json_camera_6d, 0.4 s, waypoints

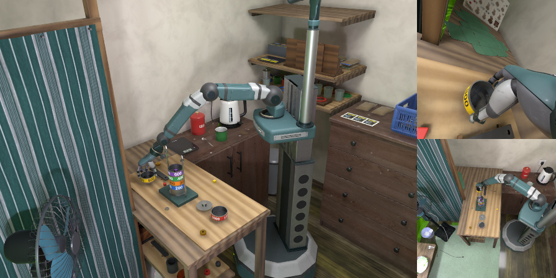R -342 204 1950, 5 91 42, -99 9 -6, 50, tips 15 0 125, 15 87 126, 6 44 68. Base. Camera 1116, -5 -88 -46
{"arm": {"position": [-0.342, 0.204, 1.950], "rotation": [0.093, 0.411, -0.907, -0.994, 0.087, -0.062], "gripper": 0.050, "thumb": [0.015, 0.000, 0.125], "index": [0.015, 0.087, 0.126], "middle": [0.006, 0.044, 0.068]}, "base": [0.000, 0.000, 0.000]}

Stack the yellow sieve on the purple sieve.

{"arm": {"position": [-0.351, 0.147, 1.891], "rotation": [0.114, 0.402, -0.908, -0.992, 0.101, -0.080], "gripper": 0.036, "thumb": [0.016, 0.030, 0.124], "index": [0.017, 0.058, 0.122], "middle": [0.006, 0.044, 0.064]}, "base": [0.000, 0.000, 0.000]}
